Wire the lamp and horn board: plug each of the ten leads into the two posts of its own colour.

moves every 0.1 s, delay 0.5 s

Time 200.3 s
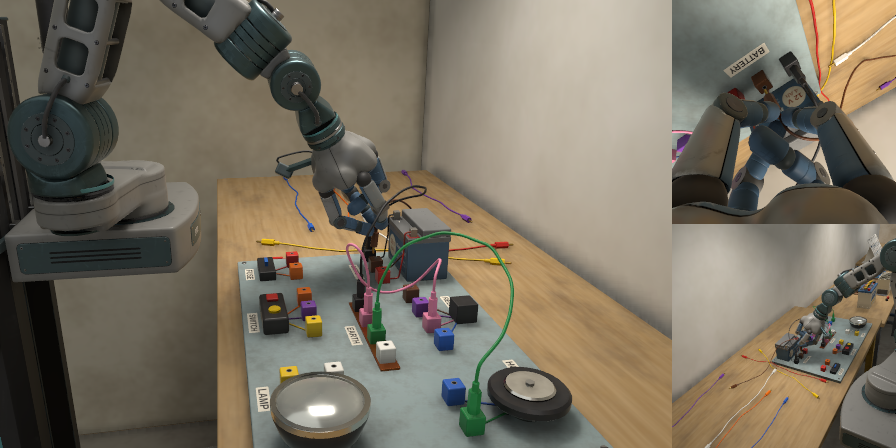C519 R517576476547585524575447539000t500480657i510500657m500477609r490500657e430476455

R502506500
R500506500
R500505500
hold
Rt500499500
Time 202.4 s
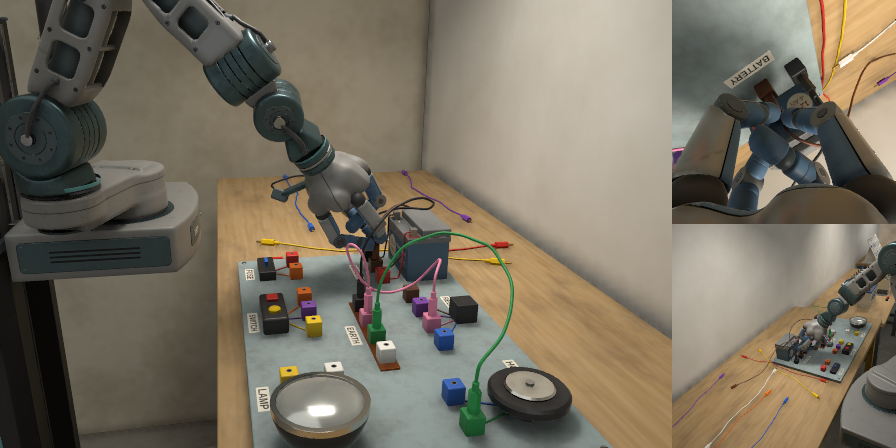C519 R517583475556578528569438537000t500482656i510500657m500477609r491500657e432479454

hold
Rt500491498i509500500r491500500
Rt500483498
Rt500482499i509500500r491500500
Rt500479499i509500499r491500499
Rt500486500i506500500r494500500
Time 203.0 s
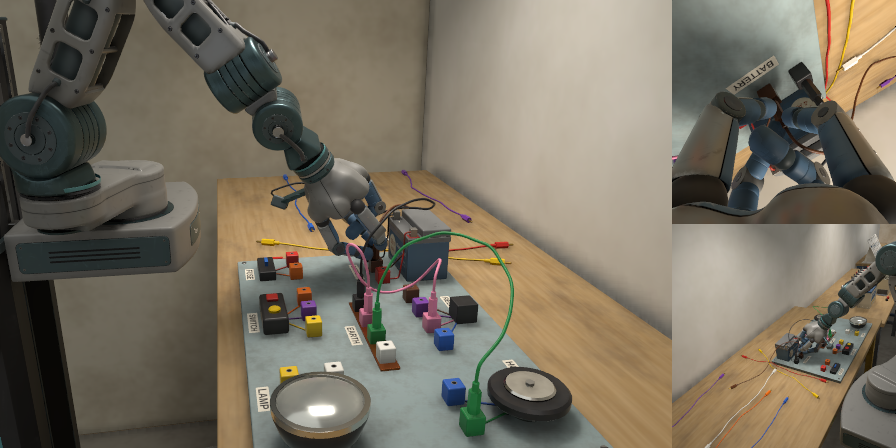C519 R517584475556578528569437537000t500478659i510500657m500477609r490500658e434480454

Ri503500500r497500500
Ri500500501
hold
hold
hold
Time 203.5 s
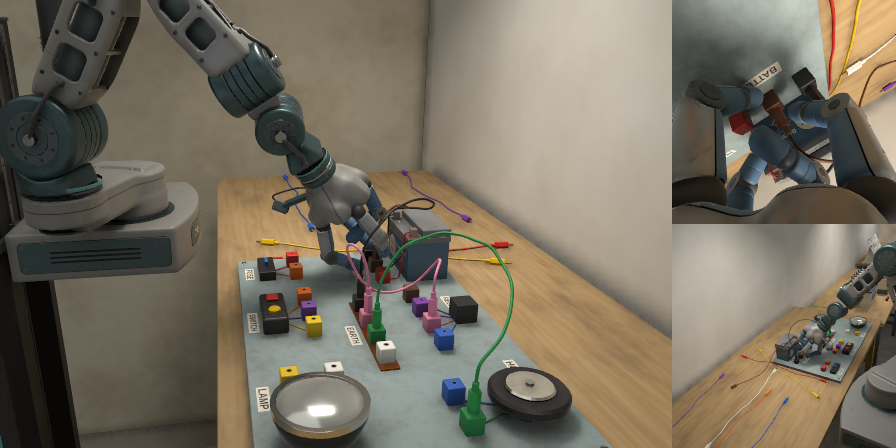C519 R517587475555579528570439537007t500451657i522500657m500477609r478500657e435481454

R496495498
R492488496
R485479493
R482471492501502502500
R486463500502508509500
R495459511503515516500
R507462522503520521500
